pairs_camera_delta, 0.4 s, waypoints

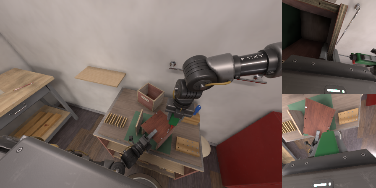R 167 125 522, -1 69 73, 96 21 -20, 42. L 89 243 658, 73 -50 47, 0 -69 -73, 11. Base. Camera 805, 0 -69 -73

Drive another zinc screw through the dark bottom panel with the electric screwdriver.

R: position x=+0 y=+9 z=+12 rotation rx=+0.1 ry=+0.0 rz=+0.0 grip=-10 | L: position x=+0 y=+1 z=+0 rotation rx=+0.3 ry=+0.2 rz=-0.1 grip=-11 | base forward=+0 left=+0 turn_left=+0.0
